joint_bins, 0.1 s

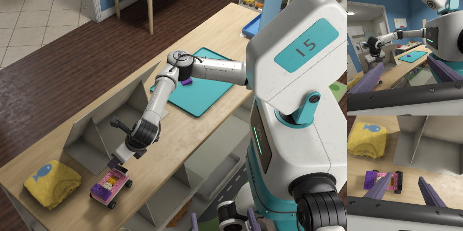R joints 95 14 -94 86 -113 99 109, 565 -103 124, 38 -33 -87, -64 -77 2, 80. L joints -7 46 39 123 -38 89 -47, 281 225 303, 5 -100 -7, -100 -5 0, 128. Torso joints 331. Base. Camera 422 625 1099, -4 -68 -73, -100 5 0

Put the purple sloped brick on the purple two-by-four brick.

134 141 120 147 135 129 144 159 128 128 128 128 128 128 128 255 129 128 128 128
